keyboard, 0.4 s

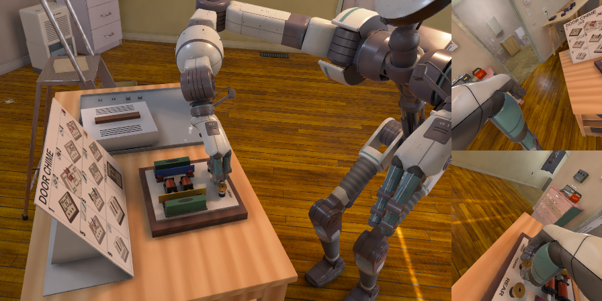R 4 668 844, -1 100 1, 34 1 -94, 13, tips 21 40 153, 34 74 155, 9 74 154. L 325 437 494, 0 100 0, 72 0 70, 119, tips 22 14 152, 30 -130 154, 6 -130 154. Base. Camera 732, 3 57 82, 100 -5 0

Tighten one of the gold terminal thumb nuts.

R> d2 e26 j1 x13 thumb -1 -3 0 index 0 3 1 middle 0 1 0
